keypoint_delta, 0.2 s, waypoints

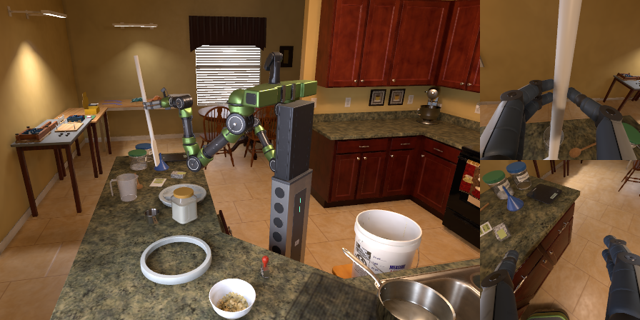R -61 695 2289, -58 64 50, 65 0 76, 126, tips 0 -75 146, 12 74 147, -12 74 147. L -529 353 1846, -99 13 -5, -5 -1 100, 15, tips 0 17 144, 12 -15 146, -12 -15 146. Base. Camera 1859, 0 35 94, 100 -1 0

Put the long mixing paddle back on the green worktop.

R500500500 L454514456508502416518502448t500476488i500520491m500523489 B500500500
